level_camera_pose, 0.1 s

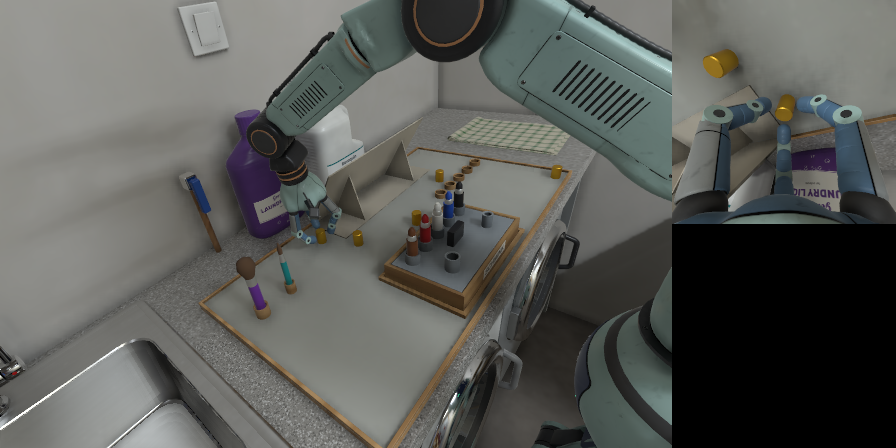R -102 429 641, 14 98 15, -97 11 19, 35, tips 0 -25 146, 22 13 147, -22 13 147. Base. Camera 475, -8 55 83, 99 15 0
R474607410514598515403511519035t500500500i500500500m500500500 B500500500

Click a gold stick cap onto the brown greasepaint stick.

R475611410514598515403511519026t500505500i496498500m504498500
